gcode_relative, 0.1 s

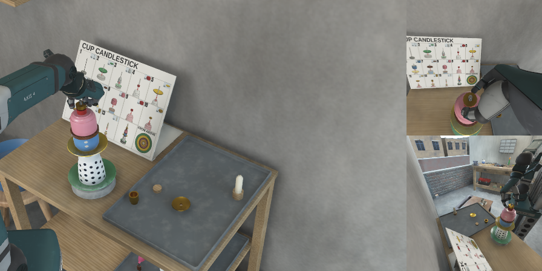R 199 466 319, -40 35 -84, 88 42 -24, 21, tips 14 22 124, 15 73 125, 6 43 69. Base. Camera 422 -650 1121, 8 76 -64, 100 -9 3

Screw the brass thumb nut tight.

G91 G1 X0.0 Y0.6 Z0.0 A-3.7 B-2.2 C6.3 S22.6
